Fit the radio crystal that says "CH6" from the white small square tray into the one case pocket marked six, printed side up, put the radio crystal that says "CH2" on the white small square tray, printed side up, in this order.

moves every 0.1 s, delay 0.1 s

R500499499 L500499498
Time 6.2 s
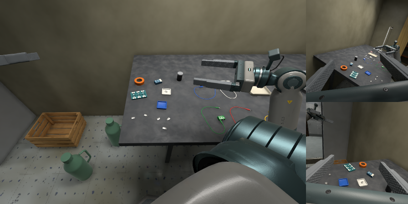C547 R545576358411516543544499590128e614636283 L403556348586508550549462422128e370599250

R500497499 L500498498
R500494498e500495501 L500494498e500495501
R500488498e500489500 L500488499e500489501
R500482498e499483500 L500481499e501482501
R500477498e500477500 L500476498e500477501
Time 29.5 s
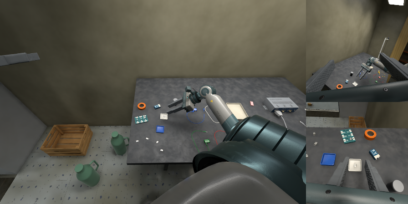C547 R529664384429569515520499598055e606638297 L404556348586508550549461422128e370599249

R518479495500500501540
R509489497500500501540
R503495498500500500500
hold
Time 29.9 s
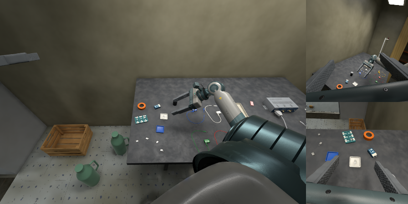C547 R533659384428568515520500598100e609636296 L403556348586508550549461422128e370599249

R500499499
hold
hold
hold
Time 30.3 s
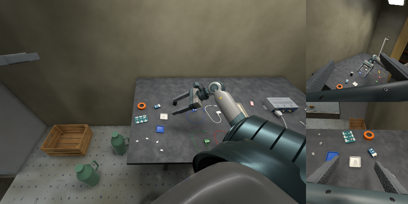C547 R533659384429569515520500598100e609636297 L404556348586508550549461422128e370599249

hold
hold
hold
hold
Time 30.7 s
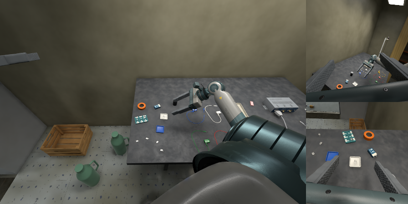C547 R533659384429569515520500598100e609636297 L404556348586508550549461422128e370599249

done
